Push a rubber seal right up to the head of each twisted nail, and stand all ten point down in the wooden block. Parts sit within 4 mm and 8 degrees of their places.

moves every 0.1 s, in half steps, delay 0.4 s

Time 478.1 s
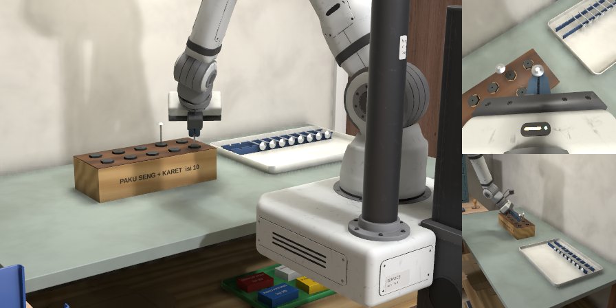C515 R478597670495570571600501505002e517475601

hold
hold
hold
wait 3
R500508500498500500500
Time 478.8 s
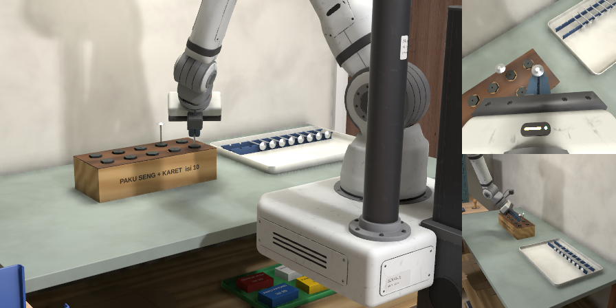C515 R478597670495570571600501505002e517475601

R500502498500500500500
R500500498
R500498498
hold
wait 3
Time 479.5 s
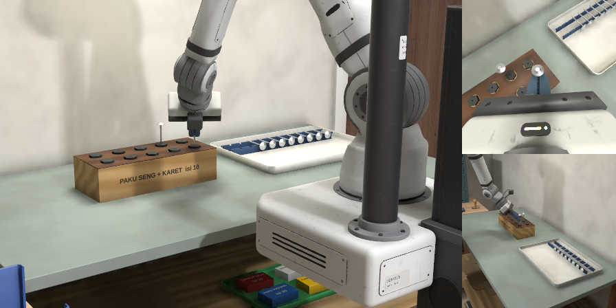C515 R478597670495570571600501505002e518475600

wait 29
R505500503
R509500506
R507500506
hold
R503496503
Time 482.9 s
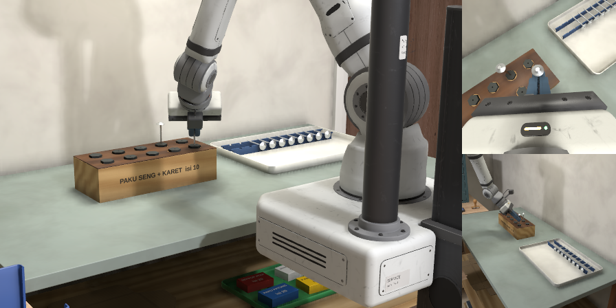C515 R479597670496570571600501505002e518475600

R503494503
R503496503
hold
R498500500
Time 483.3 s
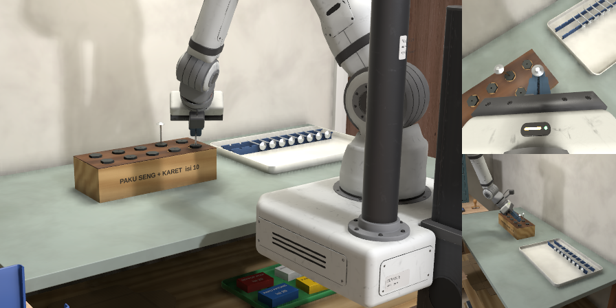C515 R479597670495571571600501506002e519475601

R495500497
R495500497
R495500497
hold
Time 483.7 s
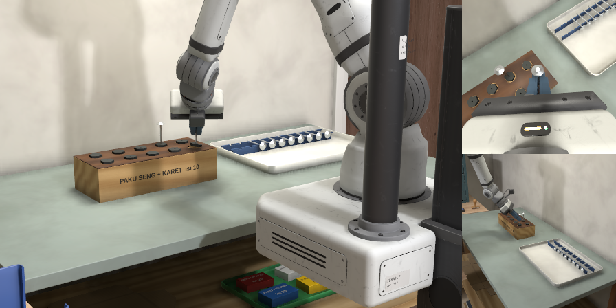C515 R479597670495570571600501505002e519474600

hold
hold
R500488498
R499476498
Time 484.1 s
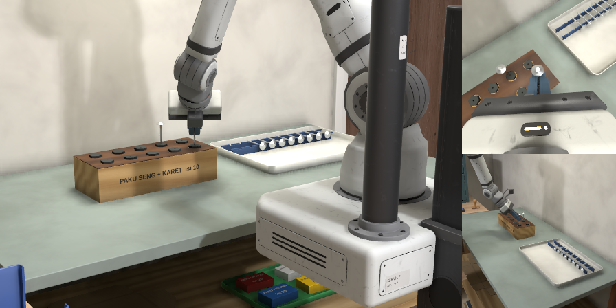C515 R478597670496570571600501505002e518475600

R486474490
R472480481
R456490470
R449498465
R462510472
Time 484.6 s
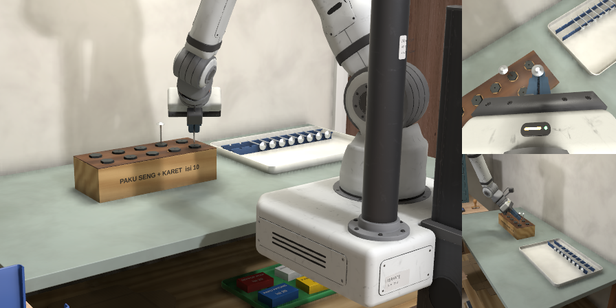C515 R478594669495570571600501505002e520473598

R483516487
R497512497
hold
hold
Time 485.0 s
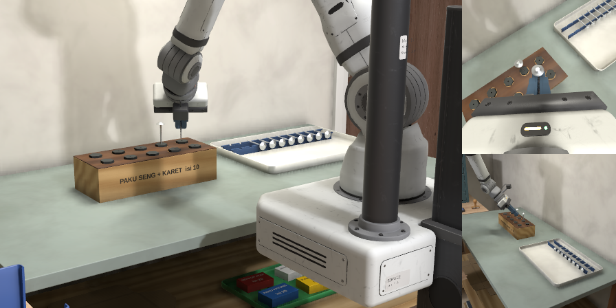C515 R468592663496570571600501505002e515474594

hold
R500502500
R502506500
R502510500
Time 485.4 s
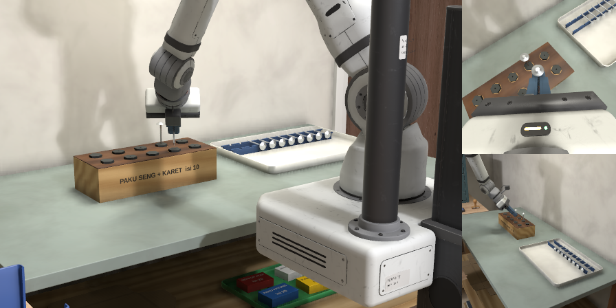C515 R467594662495570571600501505002e514475595

R500514500
R500514500498500500500
R500514500
R500512502498500500500
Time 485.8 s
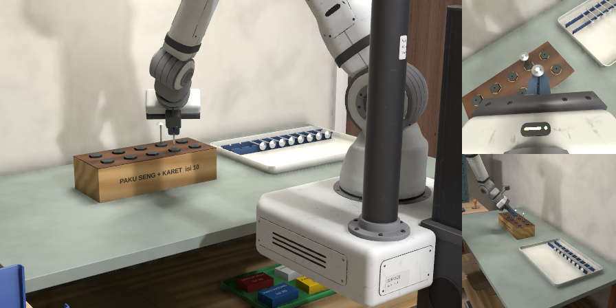C515 R467595662495570571600501506002e513475595

R500512502
R500514502
hold
R500514502496500499500
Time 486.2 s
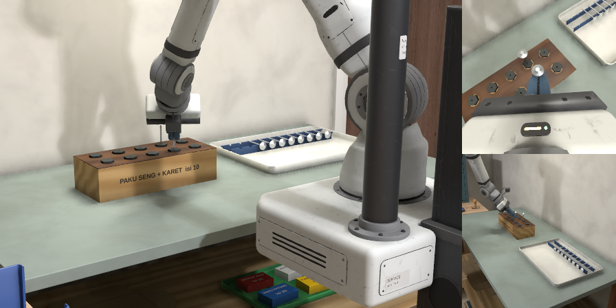C515 R467597662495571571600501505002e512477596

hold
hold
hold
hold
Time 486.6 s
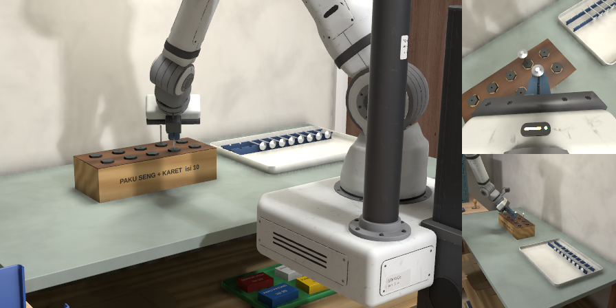C515 R467597662496571571600501505002e512477596

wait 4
R500508502498500500500
R500504500500500500500
R500500500
R500498500
hold
hold
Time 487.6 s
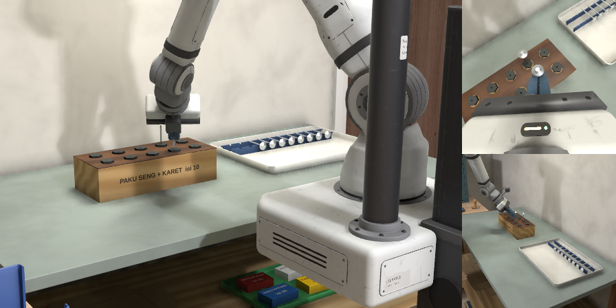C515 R467597662496570571600501505002e512477596

hold
hold
hold
hold
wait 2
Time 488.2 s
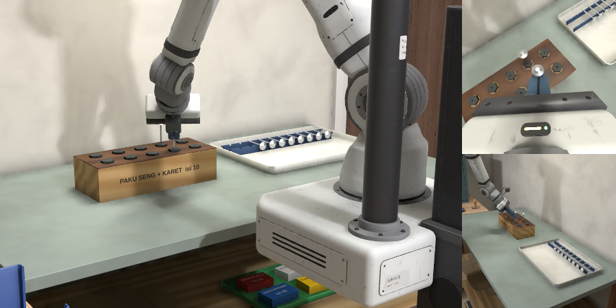C515 R467597662496571571600501505002e512477596

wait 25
R495500497
R491500494
R493500494
hold
R497498497
R497496497
hold
hold
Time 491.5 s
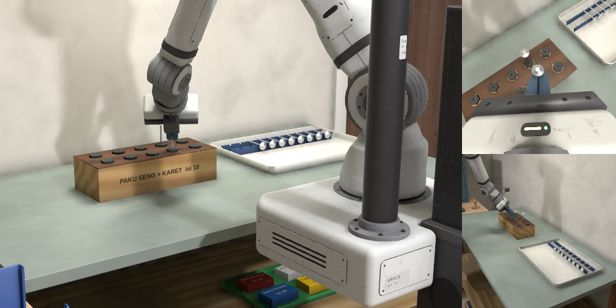C515 R467597662496570571600500505002e511477595

R500496500
R504498501
R506498501
R505498503
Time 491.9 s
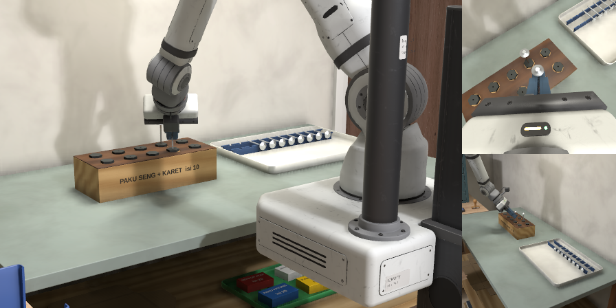C515 R466597662496570571600500505002e511477595

hold
hold
hold
R500502500
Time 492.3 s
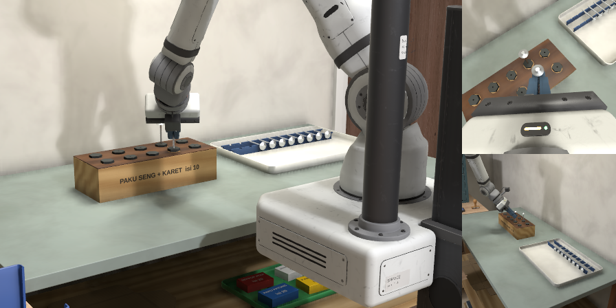C515 R467597662496571571600501505002e512476596

R500504500
hold
hold
hold
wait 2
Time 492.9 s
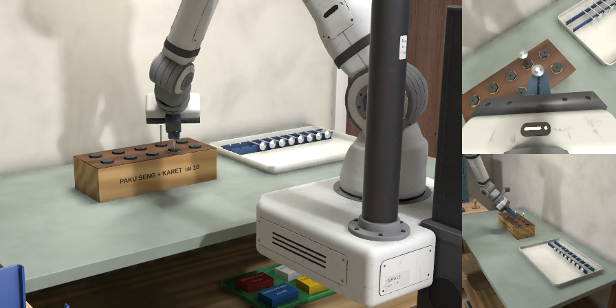C515 R467597662496571571600501505002e512477596

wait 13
R505500503
R509500504
R507500504
hold
R505498503
R505496503
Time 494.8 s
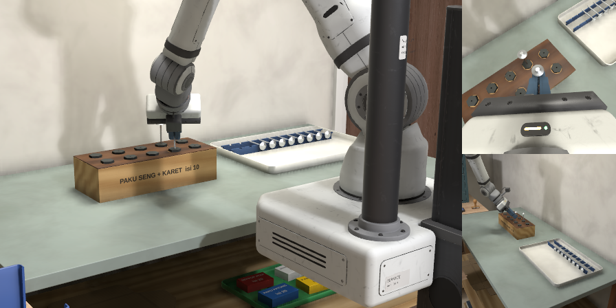C515 R468597662495571570600501506002e513476596

hold
hold
R500502498
R497502497
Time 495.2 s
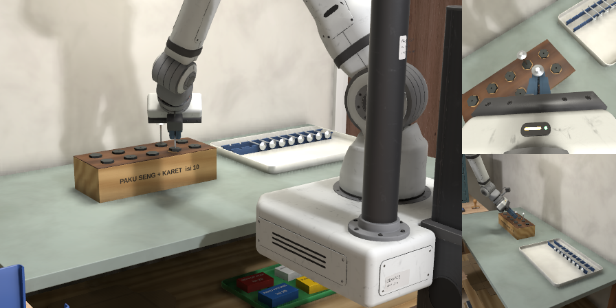C515 R468597663495571570600501506002e513476596

R495502497
R495500497
hold
hold
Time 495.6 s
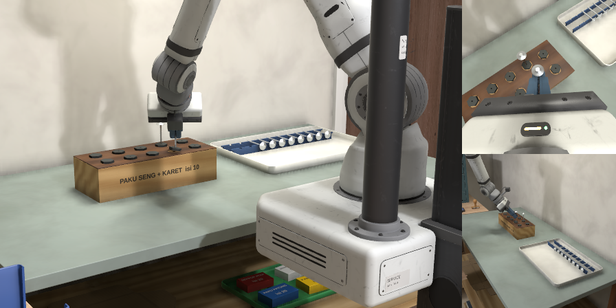C515 R468597662496571571600501505002e513476596

R500498500
hold
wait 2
R500488500
R499478498
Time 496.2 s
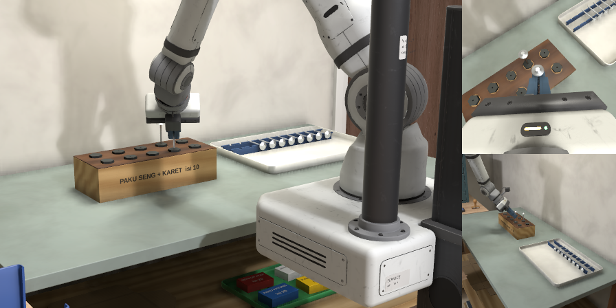C515 R467597662496571571600501505002e512476596

R486474488
R472478481
R456488470
R449500465
R461510474
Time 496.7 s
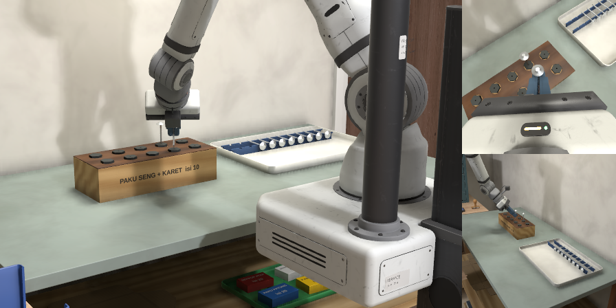C515 R467594662496571571600501505002e514475594

R481516487
R495512497
hold
hold
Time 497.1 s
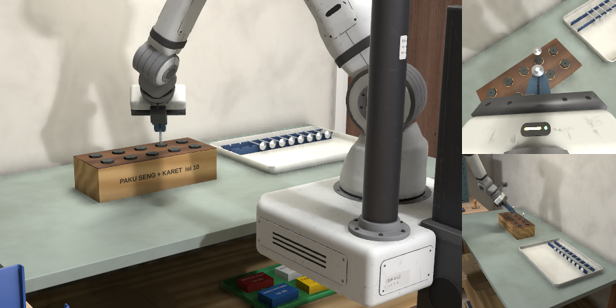C515 R458592655496571571600501505002e510476590

hold
R500502500
R500504498
R500508498
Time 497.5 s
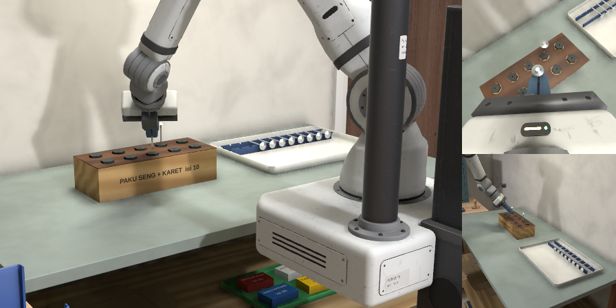C515 R456594654496571571600501505002e509477590

R500512498
R500514500
R500514502
R501514502498500500500
R501514502
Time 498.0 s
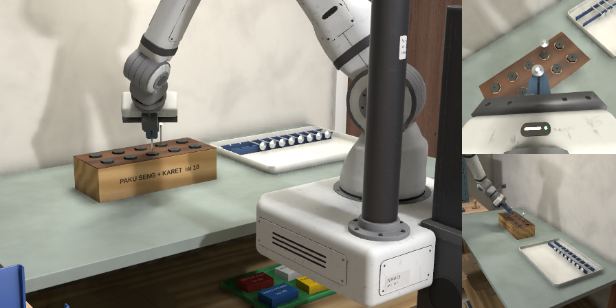C515 R456595654496571571600501505002e507478591

hold
hold
hold
hold
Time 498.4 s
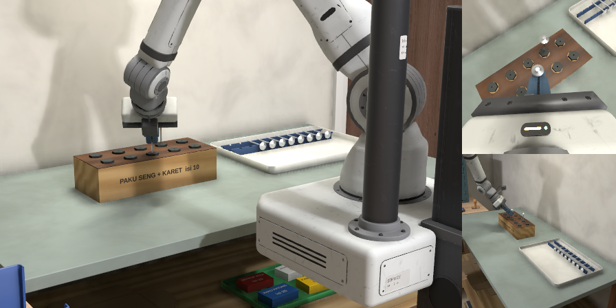C515 R456597654496571570600501505002e506479592

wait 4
R500508502
R500502500500500500500
R500500500
R500498500
hold
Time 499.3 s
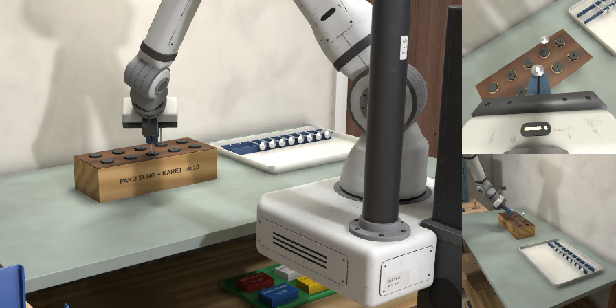C515 R456597654496571571600501505002e506479591

hold
hold
hold
hold
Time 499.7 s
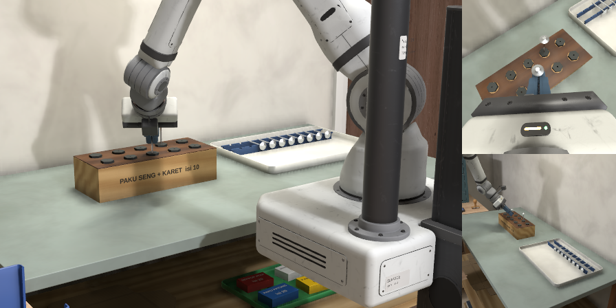C515 R456597654496571571600501505002e507479591

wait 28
R497500497
R493500494
R493500494
R495500497500500500500
R497498497
R497496497
R497496497
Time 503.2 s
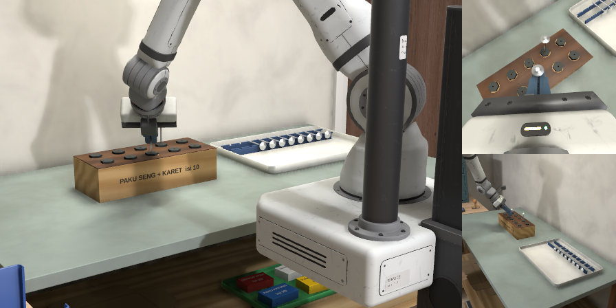C515 R456597654496570571600500505002e506479591

hold
R502500500
R505500503
R505500503
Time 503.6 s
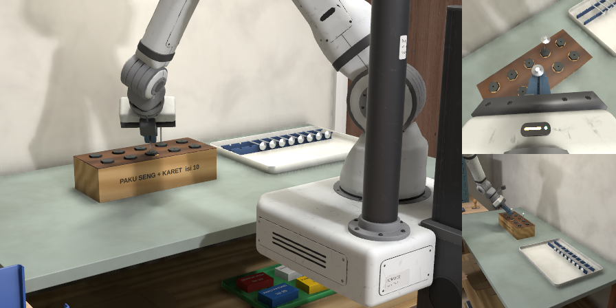C515 R455597653496570571600500505002e506479591

R505500503
hold
hold
hold
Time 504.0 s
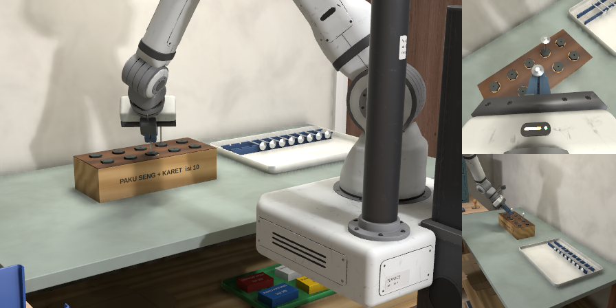C515 R456597654496570571600501505002e507479591

hold
R500488500
R500476502
R490472514
R481480528
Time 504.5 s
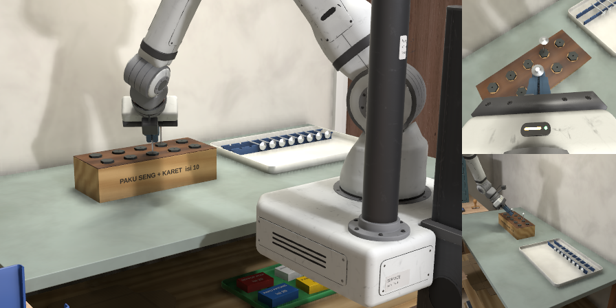C515 R456597654496570571600501505002e507479591

R468490544
R465500551
R474510539
R487514519
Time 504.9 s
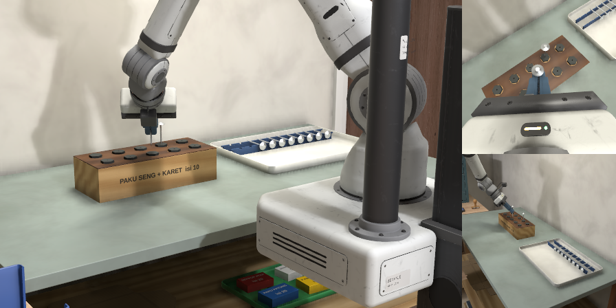C515 R454592657496571571600501505002e509477591

R495510505
hold
hold
hold
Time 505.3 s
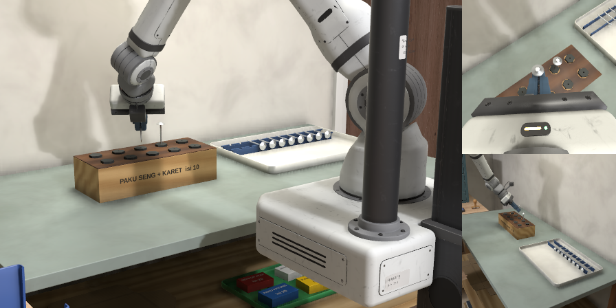C515 R449594665496571571600501505002e505481596

R502502499
R502506499498500500500
R500510500
R500512500
R500512500
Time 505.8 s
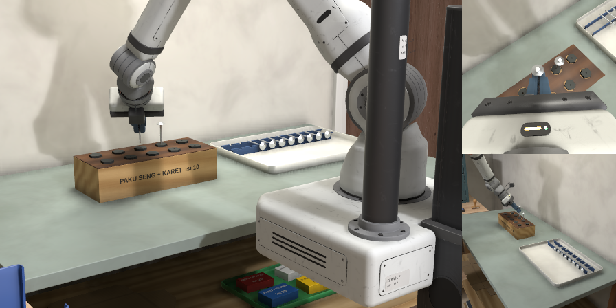C515 R448594665496570571600501505002e505482596

R500512500
R500514500498500500500
R500514500
R500514502
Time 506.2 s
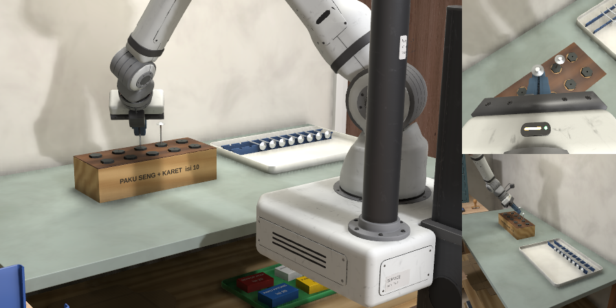C515 R449596665496571570600500505002e503483597

hold
hold
hold
hold
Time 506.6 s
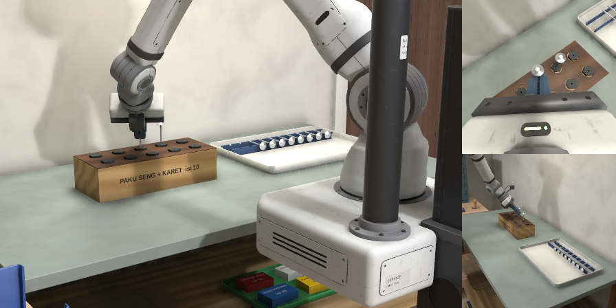C515 R449597665496571571600501505002e503484597

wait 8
R500514500
hold
hold
hold
hold
hold
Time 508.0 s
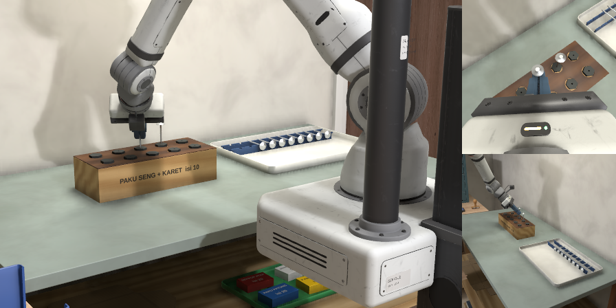C515 R448598665496571571600501505002e503484597

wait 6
R500506500
R500500500498500500513
R500498500500500500500
hold
hold
R500498498
R501490488
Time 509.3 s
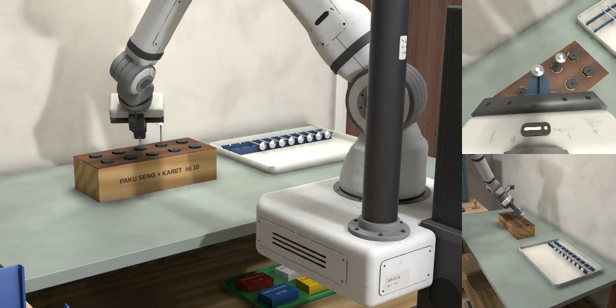C515 R448597665496571571600500505012e503484597

R501480478500500500485
R503468472498500500500
R503462470494500499500
R504468476484500498500
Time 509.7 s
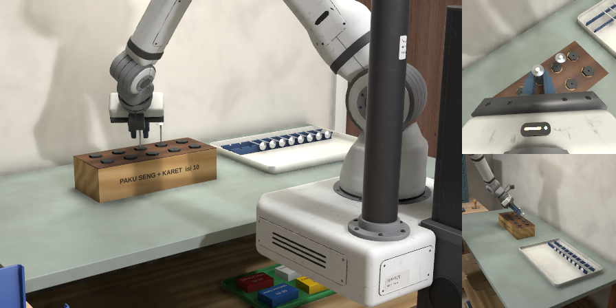C515 R448597664496571570600500505015e503483596

R501476486471500499500
R500478494465502499500
R500478498464500497500
R499484504464500497500
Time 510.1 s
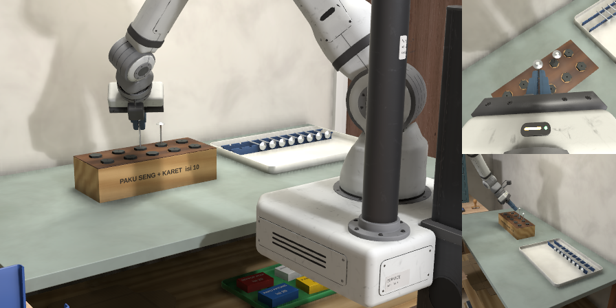C515 R449590658497575566600500505000e508478592

R498488510464500497500
R498496516464500497500
R500502516463500499500
R500506516465500499500
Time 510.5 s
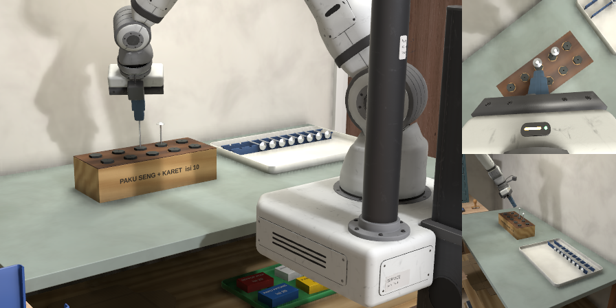C515 R449585658498589545600500505000e514475595

R498504518466500498500
R498504516468500498500
R499504514471500499500
R500502506484500500500
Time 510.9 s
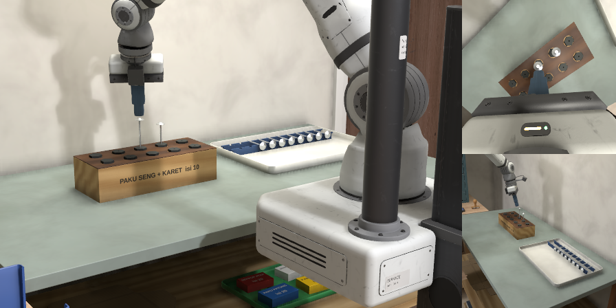C515 R449585662499598520600500505000e513479603

hold
hold
hold
R500504502
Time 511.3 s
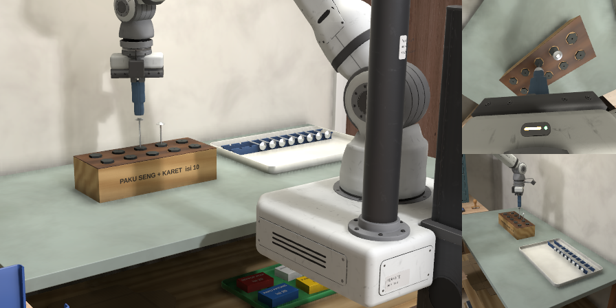C515 R449586665500600500600500505000e511484610

R500508502
R500514500
R500520500
R498522500
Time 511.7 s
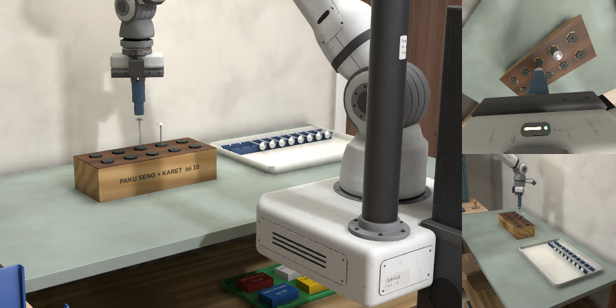C515 R448586664500600500600500505000e511484611

R500530500
R500536500
R500538500
R500542498
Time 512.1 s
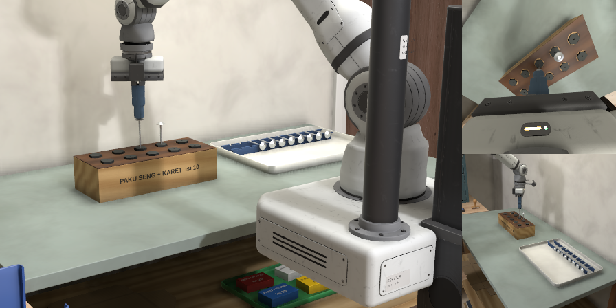C515 R448587665499600501600501505000e510485611

R500546498
R502548499
R502550500
R502552500
